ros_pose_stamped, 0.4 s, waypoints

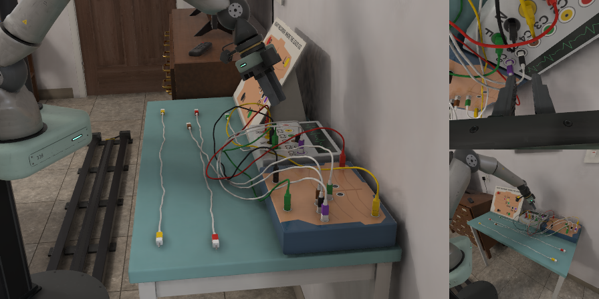R 682 223 173, 49 0 -87, 14 99 8, 19. Base. Camera 1130 -918 567, -42 82 -39, 89 45 -3
pose: {position: {x: 0.6818, y: 0.2234, z: 0.1727}, orientation: {x: 0.080, y: 0.963, z: 0.019, w: 0.255}}
gripper: {position: 0.0191}
base: {forward: 0.0000, left: 0.0000, turn_left: 0.000}

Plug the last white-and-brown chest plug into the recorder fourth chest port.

pose: {position: {x: 0.5750, y: 0.2561, z: 0.1821}, orientation: {x: 0.204, y: 0.975, z: 0.085, w: 0.036}}
gripper: {position: 0.0189}
base: {forward: -0.0003, left: 0.0003, turn_left: 0.001}
